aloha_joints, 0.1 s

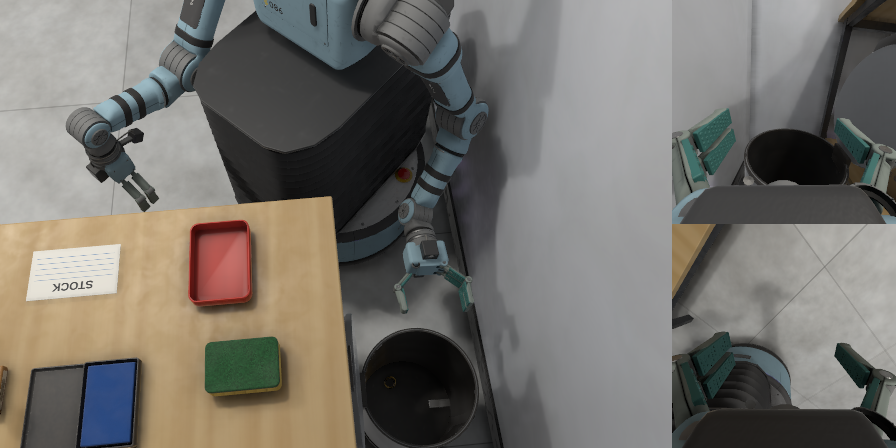R joints 31 0 75 0 -106 0, 454 -212 456, 0 0 -100, 0 -100 0, 120. L joints -27 16 74 67 61 -27, 249 484 467, 68 72 11, 71 -69 11, 120. Torso joints 14. Camera 620 550 1554, -32 -29 -90, -64 77 -1
[-0.480, 0.280, 1.299, 1.169, 1.072, -0.470, 1.00, 0.549, -0.001, 1.301, -0.001, -1.851, 0.000, 1.00, 0.014]

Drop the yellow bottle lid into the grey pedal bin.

done
